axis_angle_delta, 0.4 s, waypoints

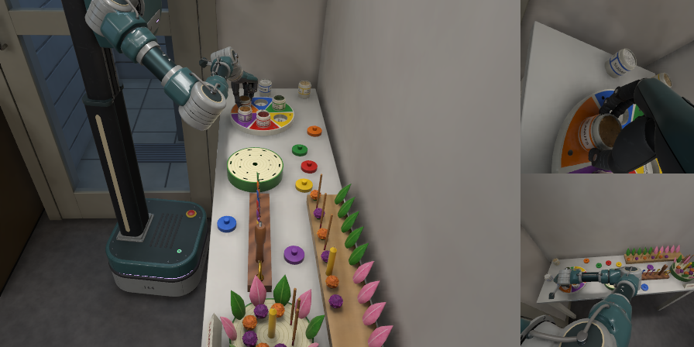R 373 115 54, 11 -5 -99, 39 92 0, 43, tips 15 16 125, 24 74 126, 6 75 126, -10 42 56, -22 42 51. Base. Camera 560 -1229 841, -7 76 -64, 99 10 2

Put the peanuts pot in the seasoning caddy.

position: 0.0 0.0 0.0; rotation: -0.04 -0.95 -0.32 0.5; gripper: 5.0; thumb: 0.0 -0.4 0.0; index: 0.0 0.3 0.0; middle: 0.0 0.3 0.0; ring: 0.0 0.0 -0.1; little: 0.1 -0.1 0.1
base: 0.0 0.0 0.0
